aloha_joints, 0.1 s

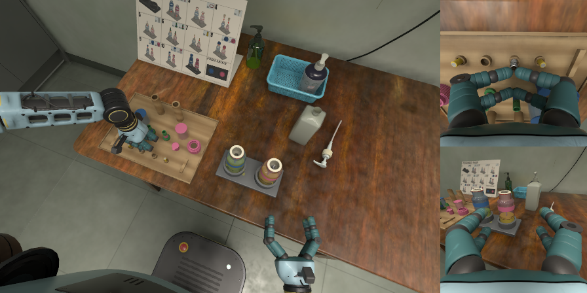R joints -65 11 2 135 -33 20 128, 323 -189 132, 94 33 -7, 33 -94 0, 81, tips 18 -49 131, 19 49 131, -19 49 131, -19 -49 131. L joints 89 67 -119 108 80 -62 -47, 414 316 35, 0 0 -100, 1 100 0, 2, tips 19 9 110, 19 -9 110, -19 -7 110, -19 6 109. Torso joints 678. Base. Camera 211 -41 711, 39 14 -91, 36 -93 1
[1.560, 1.169, -2.071, 1.879, 1.400, -1.088, -0.829, 0.02, 0.019, 0.009, 0.110, 0.019, -0.009, 0.110, -0.019, -0.007, 0.110, -0.019, 0.006, 0.109, -1.127, 0.199, 0.041, 2.359, -0.567, 0.346, 2.227, 0.73, 0.018, -0.049, 0.131, 0.019, 0.049, 0.131, -0.019, 0.049, 0.131, -0.019, -0.049, 0.131, 0.678, 0.000, 0.000, 0.000]

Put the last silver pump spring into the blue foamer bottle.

[1.573, 1.179, -2.066, 1.894, 1.402, -1.104, -0.826, 0.00, 0.019, 0.007, 0.108, 0.019, -0.005, 0.107, -0.019, -0.006, 0.107, -0.019, 0.005, 0.107, -1.127, 0.199, 0.042, 2.360, -0.567, 0.346, 2.228, 0.73, 0.018, -0.049, 0.131, 0.019, 0.049, 0.131, -0.019, 0.049, 0.131, -0.019, -0.050, 0.131, 0.678, 0.000, 0.000, 0.000]
